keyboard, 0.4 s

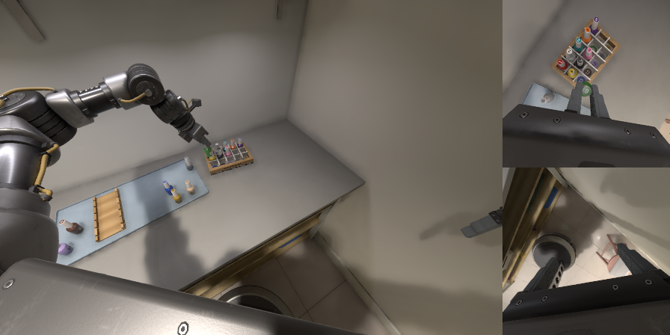R 565 387 140, 0 100 0, 98 0 -18, 110. L -183 432 528, 28 90 33, 76 -1 -65, 15. Base. Head 10 48. Camera 615, 0 74 67, 100 0 0

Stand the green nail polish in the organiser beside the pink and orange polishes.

L> d68 f2 w65 q3 x15
